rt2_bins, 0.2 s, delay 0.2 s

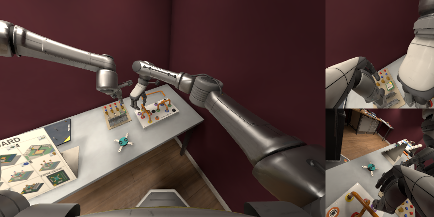R 629 139 949, 3 -5 -100, -67 74 -6, 30, tips 15 28 134, 26 74 136, 7 74 136, -11 43 71. L 622 251 1009, 7 -5 -100, -85 -52 -3, 13, tips 16 -30 122, 18 -71 124, 7 -47 80, -11 -43 71. Base. Camera 137 2 1456, 68 -1 -74, -1 -100 0

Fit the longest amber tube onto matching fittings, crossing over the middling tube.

0 129 128 128 128 128 128 181 128 128 128 128 128 128 128 128 128 128 128 128 128 128 128 128 128 128 224 128 128 128 128 128 128 128 128 128 128 128 128 128 128 128
